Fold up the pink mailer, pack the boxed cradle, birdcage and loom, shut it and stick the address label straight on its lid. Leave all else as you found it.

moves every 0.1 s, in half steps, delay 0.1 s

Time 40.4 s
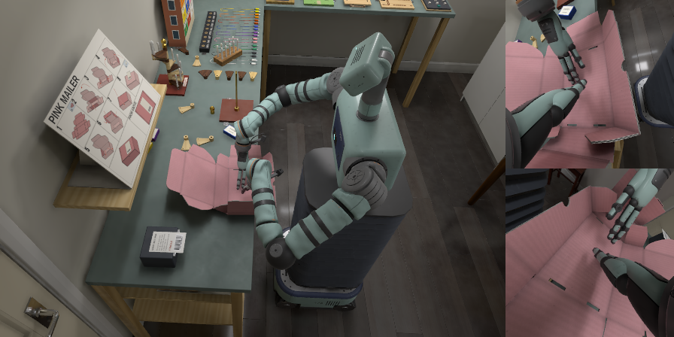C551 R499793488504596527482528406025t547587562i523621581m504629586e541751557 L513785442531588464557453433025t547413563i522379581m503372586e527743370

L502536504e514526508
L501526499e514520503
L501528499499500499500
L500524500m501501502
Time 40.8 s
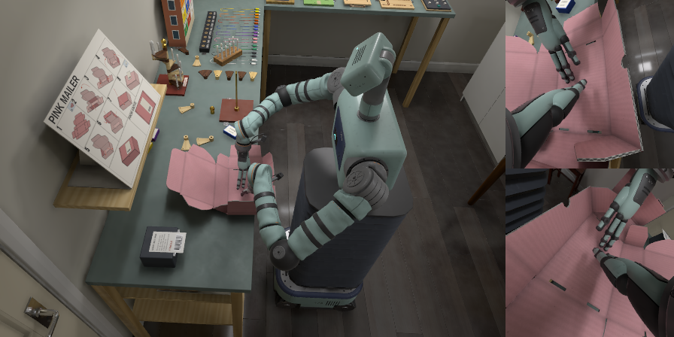C551 R500793488504596528482528406024t547587562i523621581m502628586e541751557 L513789443529590467559456432027t547413563i522379581m503369582e529746370

Rm508484514 Lm501504505
Lm502505507
Rm509485513 Lm502504506
R503516506 Lm502504506
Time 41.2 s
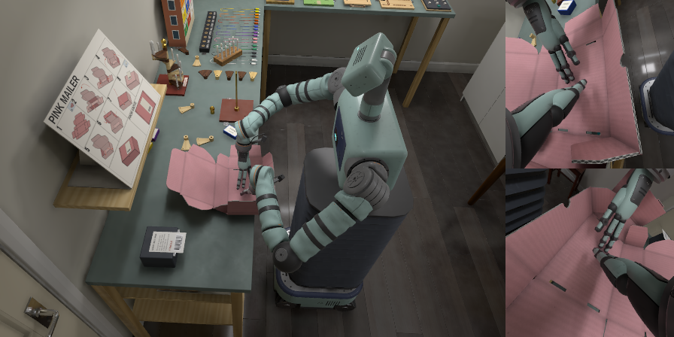C551 R500793488503596528482528406024t547587562i523621581m502628586e541751557 L513790443526591468560459432027t547413563i522379581m503368582e531748370

R503502506 Lm502506508
R504486507m509484513 Lm502507508
R509466517510500496500m508485512
R516448535503504497500m505488509 Lm501507508
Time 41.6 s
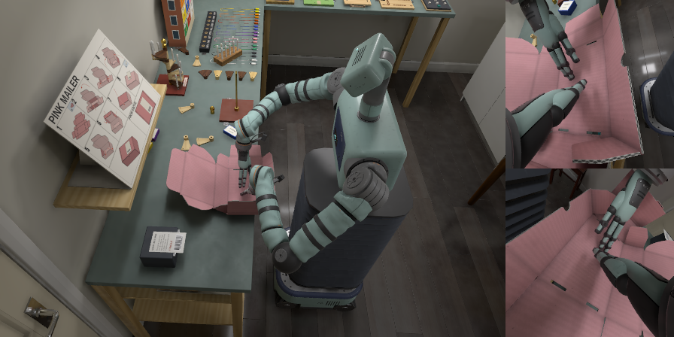C551 R501789490505595531482531407018t547587562i523621581m510616597e540748559 L513790443526591469560459431027t547413563i522379581m504368582e531748370

R528444557494512500500m498505497 Lm500507508
R538452576490518502500m494512490e558474578 Lm500507508
R544462584487518502500m493514487e579478582
R547472587484514502500m495510490e594476582 Lm500508509
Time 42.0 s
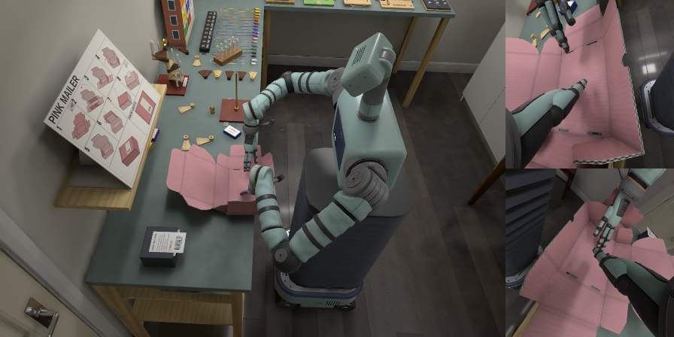C551 R507779502506597524472525407021t547587562i523621581m507621593e547743570 L513790443526591469560459431027t547413563i522379581m504369583e531748370

R547492590483504503500e609480574 Lm500509509
R544512592483492503500e619482561
R544524592483486503500e617480546 Lm501510510
R544530592483484503500e611482532 Lm501509509
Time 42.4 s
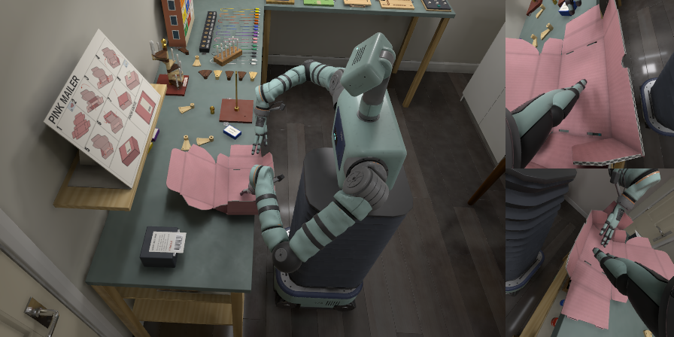C551 R518779521503599511472511405025t547587562i523621581m504629585e570738586 L513790444526591469560459431027t547413563i522379581m503369583e531748370

R547534587483484503500e604488519 L501516496
R551540574483486503500 Lm501509510
R559556543487494502500
R561566506493504502500
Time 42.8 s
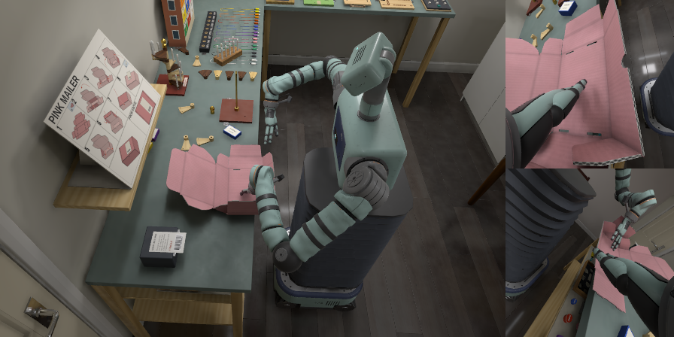C551 R529788538499600498482497402025t547587562i523621581m504629585e594736591 L513790444526591469560459432027t547413563i522379581m503369583e531748370

R542550465497512500500 Lm501510511
R517524436500516500500 Lm502511512
R492498431500516500500e490534482
R472476440501512499500e462524491 Lm502512513
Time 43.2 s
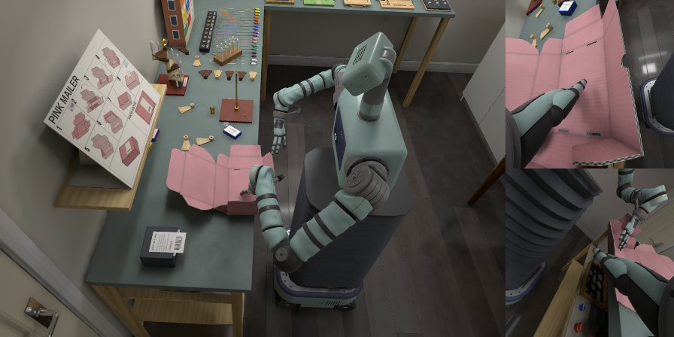C551 R536796527498600495471495404025t547587562i523621581m504629585e604744586 L513790444526591469560459432027t547413563i522379581m503369583e531748370

R454460461513496495500e419502506 Lm502513514
R442452483523482494500e387482511
R442452483524476492500e378478503 Lm502514514
R447456471523474494500 Lm502514514
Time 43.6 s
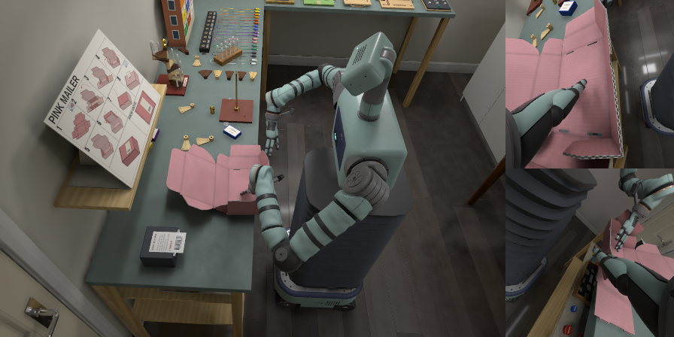C551 R527788522501600508478508403024t547587562i523621581m505628587e588744587 L513790444526591469560459432026t547413563i522379581m503370584e531748370

R454464461521472498500 Lm502515514
R458474454520470500500 Lm502515513
R465484447517470500500m499504496
R472494445516470501500m498504495 Lm502513512
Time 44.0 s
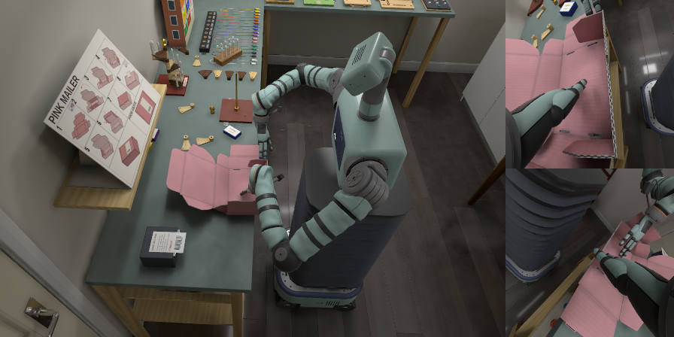C551 R517782514499597524500524403023t547587562i523620581m504626588e563741582 L513790444526591469561460431026t547413563i522379581m504371585e531748370

R488504447514474503500
R502512452511482503500m500501498
R512516464506490500500m501501498 Lm501514512
R514514480i500501498m501501498 Lm501514513
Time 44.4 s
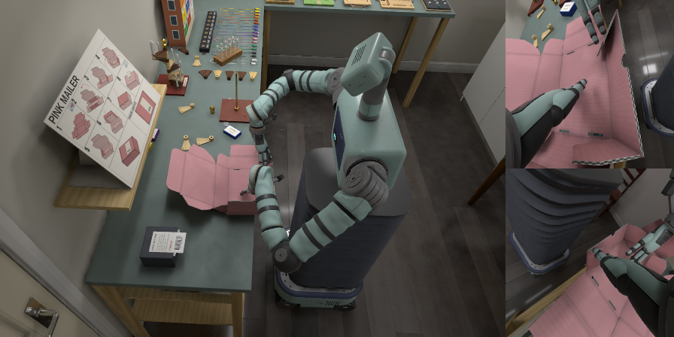C551 R515784504494594534517534408024t547587562i522620582m503628587e549742573 L512790444526592469561460431026t547413563i522379581m505370584e531748370

R504502498
R492488514497502500500i501501499m500501498 Lm500514513
R491484533494508500500i501500500e525494524 Lm500515514
R500486547490518499500i501500500
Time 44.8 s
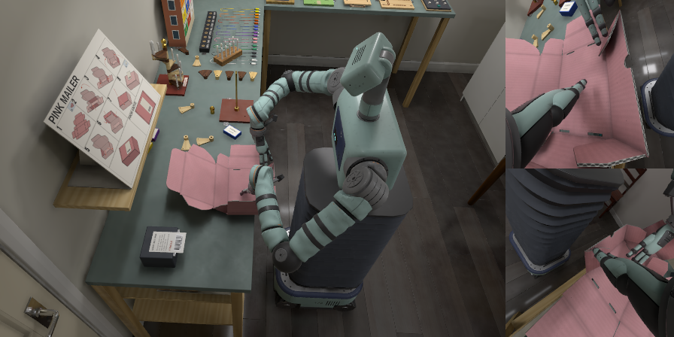C551 R515783506495595532514532406024t547587562i522621580m504627589e550742574 L513790444526592469560460431026t547413563i522379581m504370584e531748370

R512494556486524500500
R520500558483528500500i501500500
R510504559482526499500i500500501 Lm500516515
R490506562484520499500
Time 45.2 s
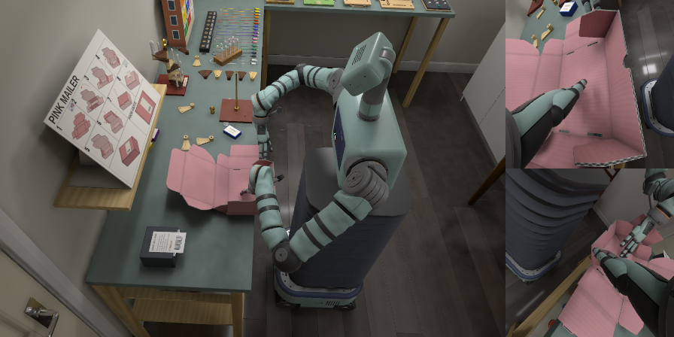C551 R518783518500598520496520402024t547587562i523621580m504627589e566740584 L513790444526592469560460431026t547413563i522379581m503370584e532748370

R457508562487506499500e524500509
R426510560490494499500i500499500e486508492 Lm501517515
R408514553493492502500i500499500e461512480
R403516546496492502500 Lm501517516
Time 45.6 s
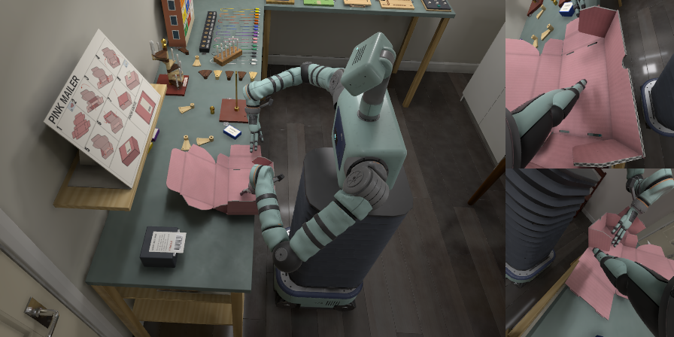C551 R507785530501599511495512401023t547587562i523620582m504627589e568740585 L513790444526591469560460431026t547413563i522379581m503370584e531748370

R403522535497496500500
R404528522497498500500 Lm501517515
R410530508499498501500
R419528492500500503500 Lm501516515
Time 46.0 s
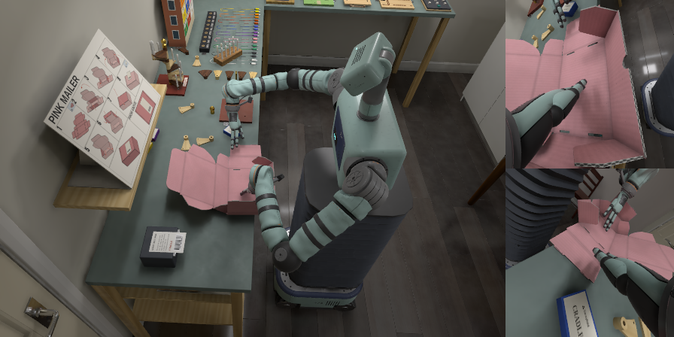C551 R484792537501600507498507400023t547587562i523620581m504627589e551743573 L512790444526592469560460431026t547413563i522379581m504371586e531748370

R448520467500500503500 Lm501517515
R482510447
R513488449504502501500
R535468461506506500500
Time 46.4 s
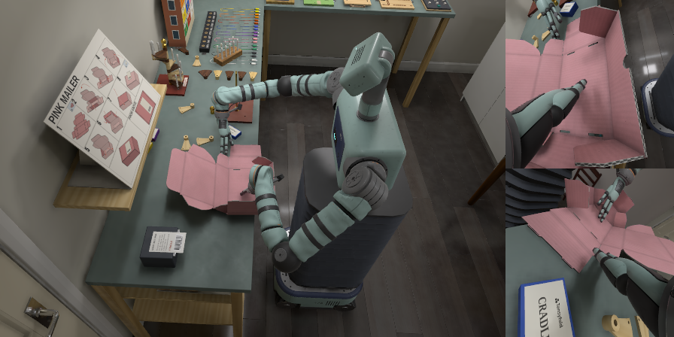C551 R478795530500600507497507400023t547587562i523620581m503626589e545745567 L512790444526592469560460431026t547413563i522379581m504371586e531748370

R547452465506512500500i500499501m501503496 Lm500517514
R549444461508514500500i499499501
R541454445510514498500m501504494 Lm501516513
R531470430508516497500i499501500m501505494e491498495
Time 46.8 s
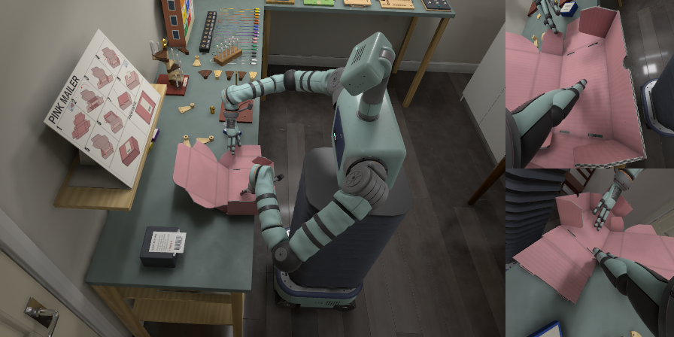C551 R488785522501599513488513402022t547587562i523620581m503624591e550742573 L513790444526592469561460431026t547413563i522379581m503371585e531748370

R522490422508516497500i498501500m502507492
R515510423508514497500i497499501m504509489 Lm501517515
R501526435506510497500i496496506m504511487 Lm502517515
R489528454i499497504m503507490
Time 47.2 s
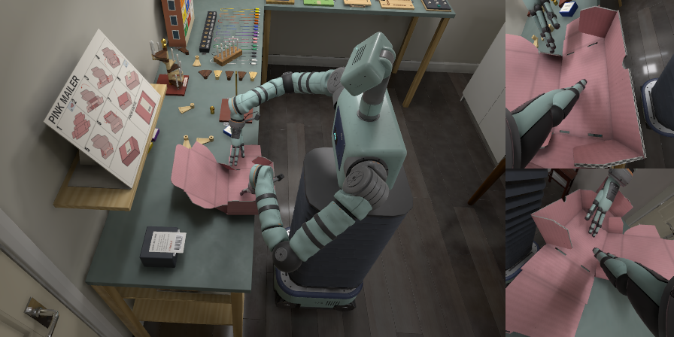C551 R492784506504598519477520405024t547587562i523622579m503626589e547743570 L513790444526592469561460431026t547413563i522379581m503371585e531748370

R488522472501500499500i500499502m502505491
R493512487m501504492
R500496503m500504492
R507484518m499503493 Lm500518516
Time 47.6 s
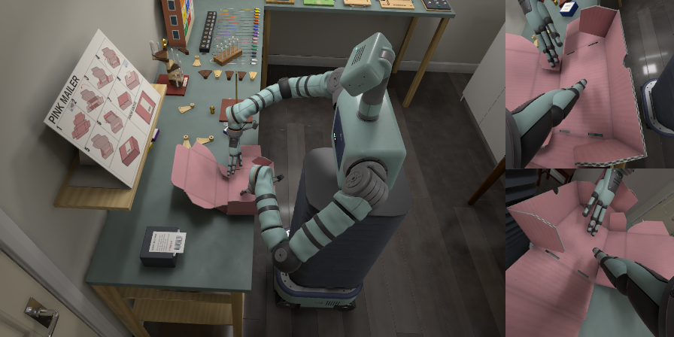C551 R490788501505598520476521405026t547587562i522621581m506632582e543746564 L512790444526592469560460431026t547413563i522379581m504371585e531748370

R505476544496496502500m499500497
R500474566493490502500m498499500
R493480582492486500500m498498502
R490484588490486502500m499498506e533486535
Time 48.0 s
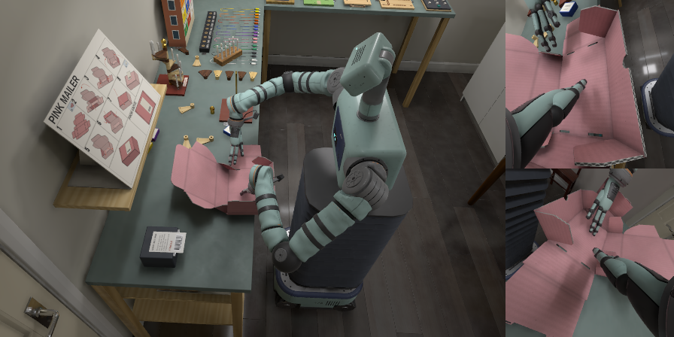C551 R491783515503599516482516403026t547587562i522621582m504632578e549742573 L513790444526592469560460431026t547413563i522379581m504371585e531748370

R507476585489494503500m499497507e546486541
R528470577490500502500m500497506e556480548 Lm500518516
R528476557492502500500 Lm500518516
R518484536
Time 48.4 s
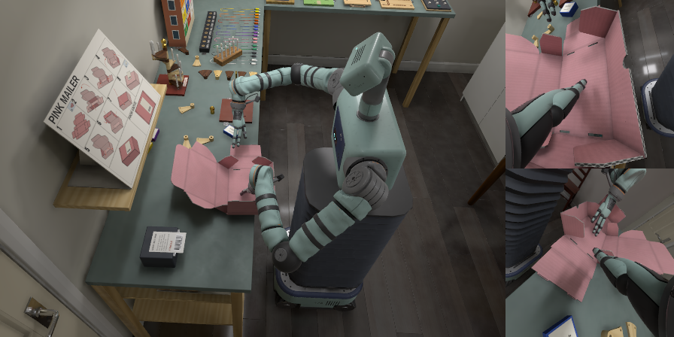C551 R494779530500600508485508402025t547587562i522621582m504629585e557739580 L513790444526592469560460431026t547413563i522379581m503371585e531748370

R507492515499502499500
R501496501
Lm501518515
hold
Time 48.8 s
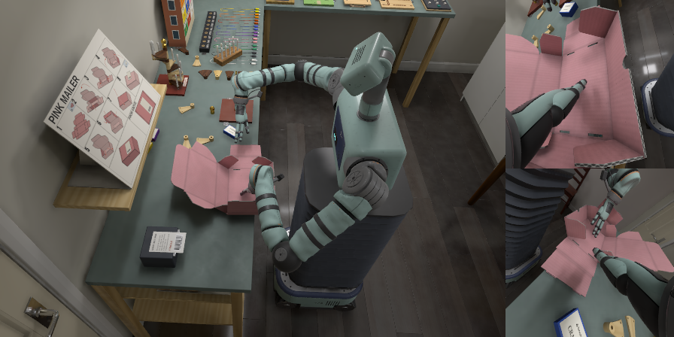C551 R496777533501600507484507402025t547587562i522621582m504629585e562737583 L513790444526592469560460431026t547413563i522379581m503371586e531748370

hold
Lm501518515
R499500499
hold
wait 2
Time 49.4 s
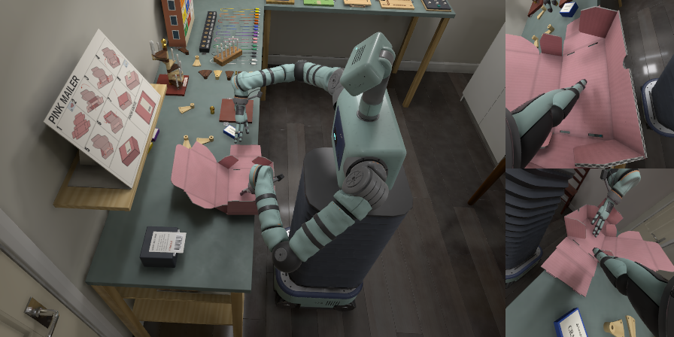C551 R495778533501600507484507402025t547587562i522621582m504629585e561737583 L512790444526592469560460431026t547413563i522379581m504371586e531748370

Rt502498501i500498502
Rt516484510i499492509m500495506
Rt518460525i497485514m500482514
Rt501436538i496478517m500474517
Rt464422534i497478514m500467513
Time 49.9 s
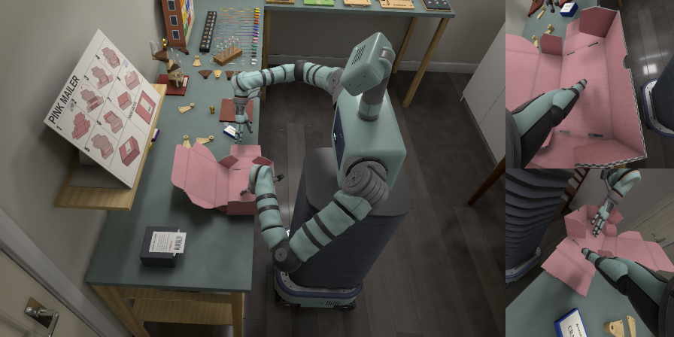C551 R495778533501600507484507402043t564555584i520607595m504613598e561737583 L512790444526592469561460431026t547413563i522379581m504371586e531748370

Rt454437520i498482510m500477507
Rt460461505
Rt482481498
Rt490492497m500498500
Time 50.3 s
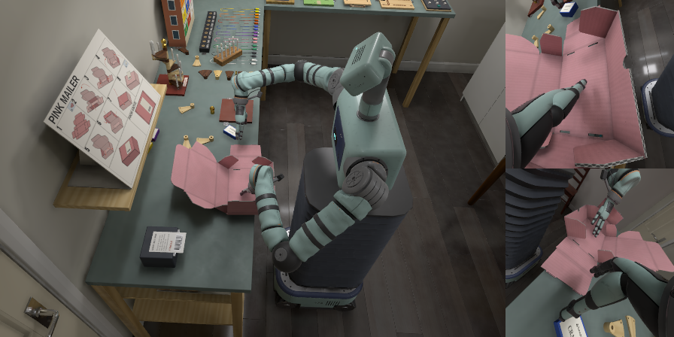C551 R495778533501600507484507402080t520495605i518589604m504591605e561737583 L512790444526592469561460431026t547413563i522379581m504371586e531748370

R498496496497502497500t495506500i500496501m500493500
R498494493491508492500t496513501i500491501m500488500
R497494492484516488500i500489500m500488500
R497492489480520483500m500488500
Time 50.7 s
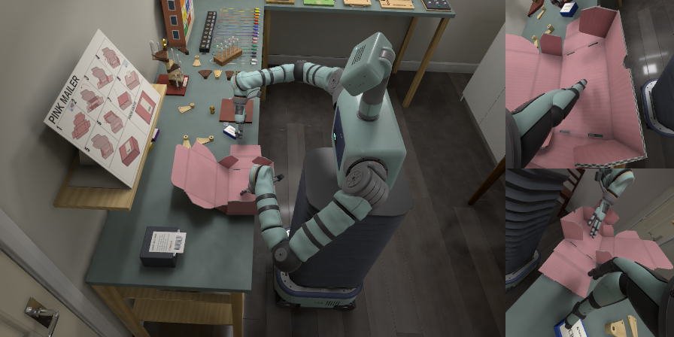C551 R495777532507600500477501403066t513501606i517578607m504580605e561738583 L512790444526592469560460431026t547413563i522379581m504371586e531748370

R498492487478522482500t500504499m500495500
R497492489477522483500t500502498i500496499m500495500
R498492490477522483500t500500499m500496500
R500492489478522482500t500503500
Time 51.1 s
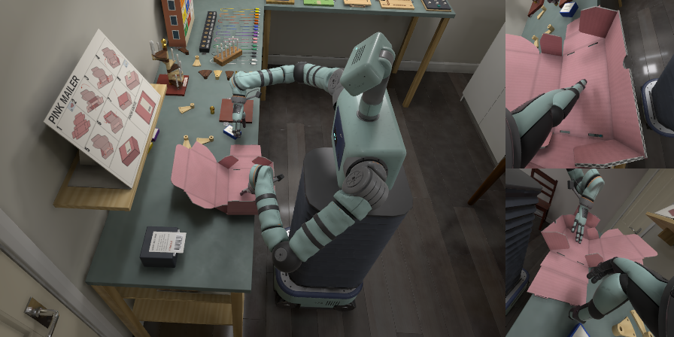C551 R495775529518596480461489409054t513505605i517572605m504573605e562739583 L512790444526592469561460431026t547413563i522379581m504371586e531748370

R498492487477522481500t500504500i500498500m500499500
R498494487477522481500t500512500i500493500m500497500
R498494487477522483500t500501500i500499500m500499500
R498494487477522483500i500501500
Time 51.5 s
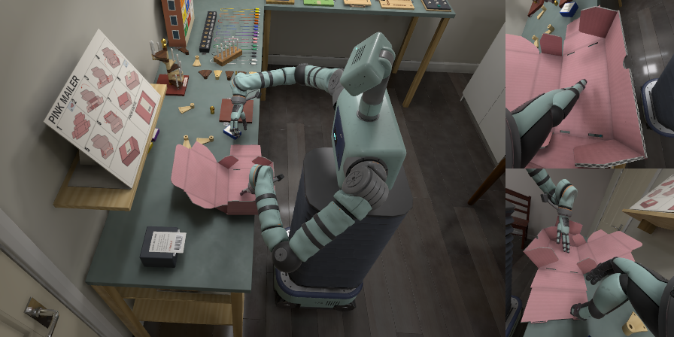C551 R495774526526588460444480420043t513512605i517567606m504570605e564742582 L512790444526592469561460431026t547413563i522379581m504371586e531748370

R500494489478522482500
R500494489478522482500
R501494487477522481500
R501494487477522481500
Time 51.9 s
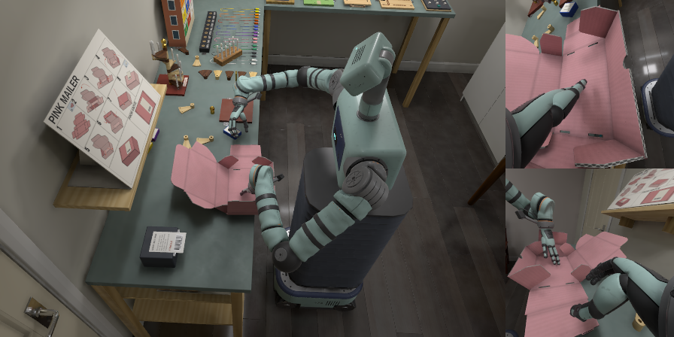C551 R495773523530575441428477435049t513508605i517570606m504570605e568745582 L512790444526592469561460431026t547413563i522379581m504371586e531748370

R501494487477524483500
R501494487477524483500
R501494487478522482500
R500494486478522482500
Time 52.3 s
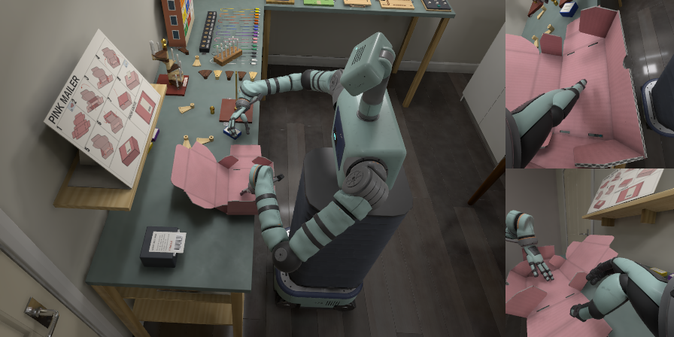C551 R496771520527559424415478453049t513508605i517570606m504570605e573748581 L512790444526592469561460431026t547413563i522379581m504371586e531748370

R500496486476522482500
R501496487476522482500
R501494487478522482500
R503494486478522482500
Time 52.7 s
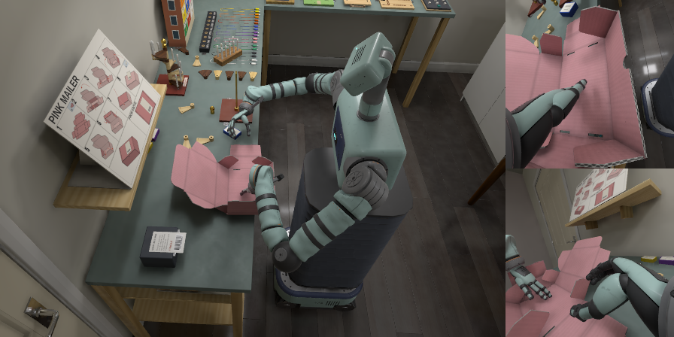C551 R496770517521543412406482469049t513508605i517570606m504570605e577751580 L512790444526592469561460431026t547413563i522379581m504371586e531748370

R503494486478522482500
R501494484477522483500
R498496479477522481500
R492500470478520479500
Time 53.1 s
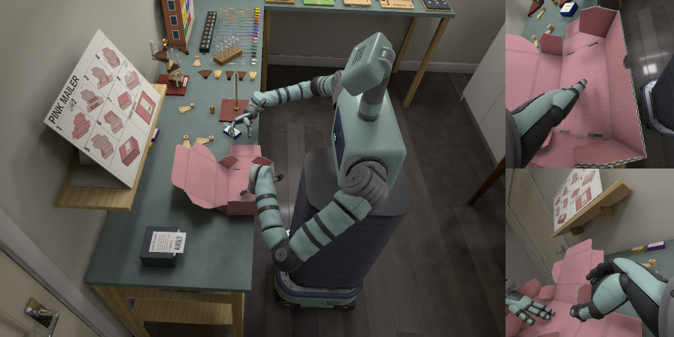C551 R496768514509525404401492488049t513508605i517570606m504570605e583755579 L512790444526592469561460431026t547413563i522379581m504371586e531748370

R481504457484516476500
R466508440490510473500
R455512429494506475500
R452514426497502475500
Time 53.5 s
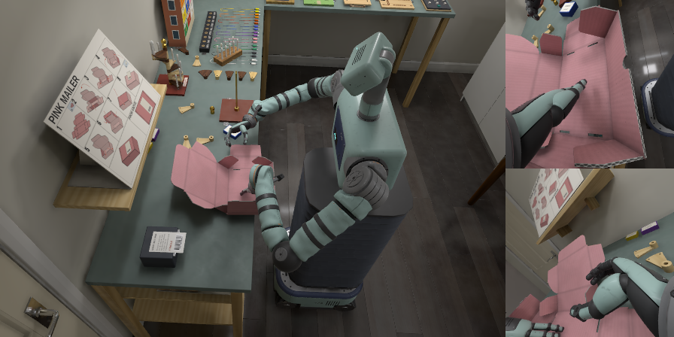C551 R490769503503513401401510499049t513508605i517570606m504570605e579755578 L513790444526592469561460431026t547413563i522379581m503371585e531748370

R459516433498500476500
R476518447500500477500
R496520466501502482500
R512518487501502487500
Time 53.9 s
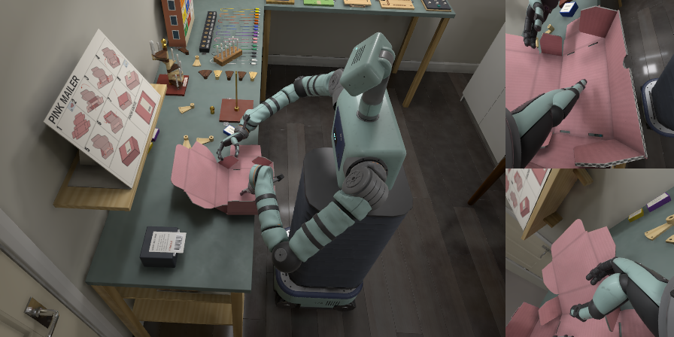C551 R483774489504510401404528499049t513508605i517570606m504570605e563752575 L512790444526592469560460431026t547413563i522379581m504371585e531748370

R524514501501500496500
R533506504502500507500
R538504503502500513500m499500500
R542504502499498513500
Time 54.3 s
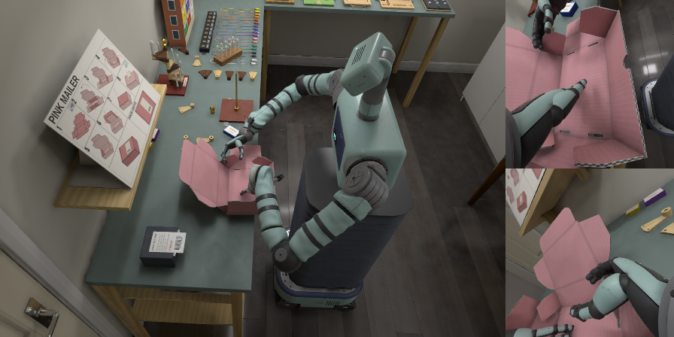C551 R489776489503510401404527500050t513508605i517570606m506571605e565751576 L512790444526592469560460431026t547413563i522379581m504371585e531748370

R542504502m497500500
R541508503500500497500m496500500
R537510502500500489500
R531510499500500483500m496500500 Lm501519516
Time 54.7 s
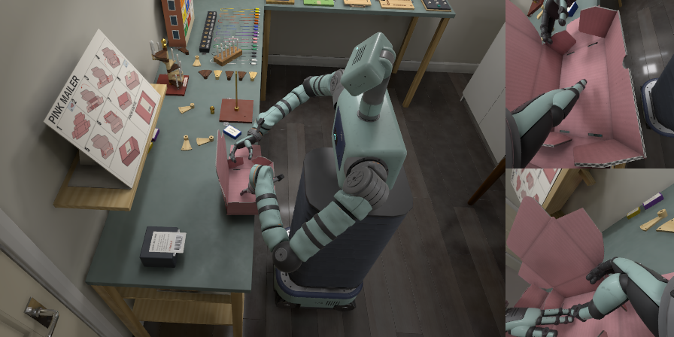C551 R498776490503510401403523499049t513508605i517570606m506570605e574754578 L513790444526592469561460431026t547413563i522379581m503371585e531748370

R520510500500500486500 L504510493
R510510501m494500500 L503494494
L507468496491502489500m501519516
L515442495497502494500
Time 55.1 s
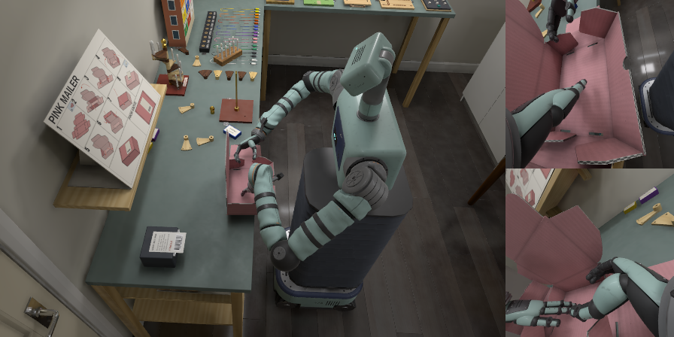C551 R501777490504511401404528500049t513508605i518570606m507570605e574749581 L513788444528590467559457432022t547413563i522379581m504379593e530747370

Rm492501500 L530438501506504503500m500499499
L548458505517510511500m499488490e518504478
L557478507526512516500m499484486e543534472
Rm492501500 L558490509527512518500m499488489e555544472
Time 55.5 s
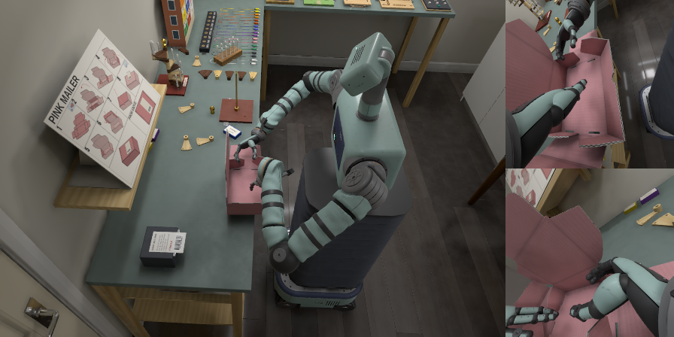C551 R501776490504511401404527499049t513508605i517570606m506570605e574749581 L520778445520595475558468425021t547413563i522379581m504381594e529743367

Rm491501500 L553494509523510517500
L540496510520508514500e556550490
L533496515517508511500m500499499e592598525
R504512501498500490500 L521496512511506508500e647648586
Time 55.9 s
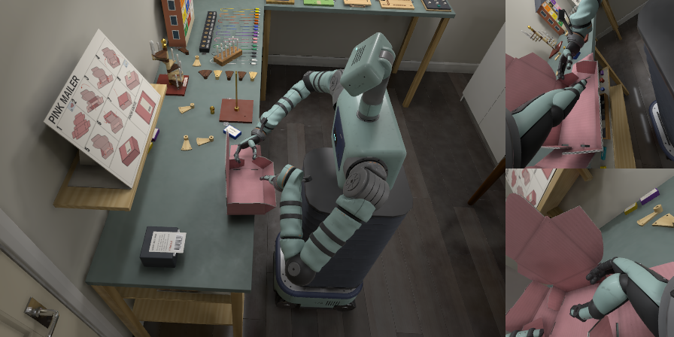C551 R501776490504511401404527500049t513508605i517570606m505570605e574749581 L530777447507599491554489417025t547413563i522379581m503372586e541753362

Rm491501499 L508500500504500504500e649626610
L503502494e579556565
hold
Rm491501500
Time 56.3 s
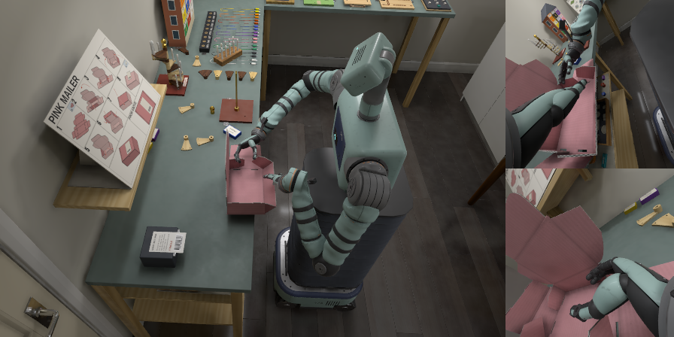C551 R501776490504511401404528499049t513508605i517570606m505570605e574748581 L533777448505600495554493416025t547413563i522379581m503371586e567776378

Rm490501500
hold
L500500503500502500500e514506511
Rm490502499e500504497 L504502507506506503500e546522536
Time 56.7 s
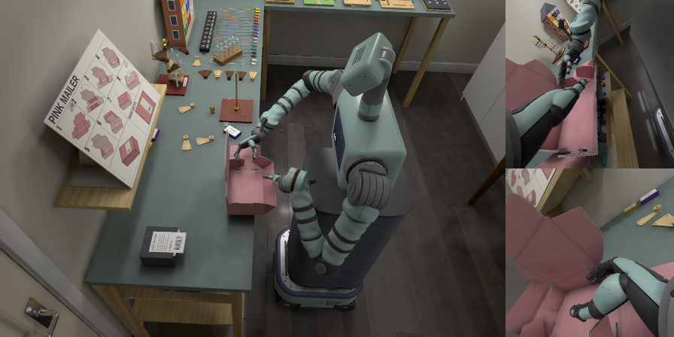C551 R501776490504511401404527500049t513508605i517570606m504570605e574748581 L533777448504600494553493416025t547413563i522379581m503371586e568776379

L512506514511512505500e575530549
L519510521516520510500e577520532
L520514528520524511500e568506507
Rm490502500 L523522533523524511500e565502493
